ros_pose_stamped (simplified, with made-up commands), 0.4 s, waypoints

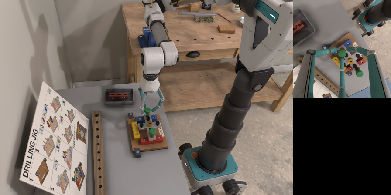R 425 -66 103, 0 0 -100, -32 95 0, 37, tips 0 -25 199, 21 13 199, -21 12 199. Camera 660 639 944, -21 -67 -72, -97 25 5
pose: {position: {x: 0.4250, y: -0.0662, z: 0.1028}, orientation: {x: -0.161, y: 0.987, z: 0.002, w: 0.000}}
gripper: {position: 0.0365}
thumb: {thumb_x: 0.0000, thumb_y: -0.0247, thumb_z: 0.1991}
index: {index_x: 0.0213, index_y: 0.0126, index_z: 0.1995}
middle: {middle_x: -0.0215, middle_y: 0.0121, middle_z: 0.1991}

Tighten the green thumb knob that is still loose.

pose: {position: {x: 0.4249, y: -0.0662, z: 0.1036}, orientation: {x: -0.644, y: 0.765, z: 0.003, w: -0.001}}
gripper: {position: 0.0362}
thumb: {thumb_x: 0.0000, thumb_y: -0.0235, thumb_z: 0.1990}
index: {index_x: 0.0206, index_y: 0.0122, index_z: 0.1994}
middle: {middle_x: -0.0211, middle_y: 0.0121, middle_z: 0.1990}
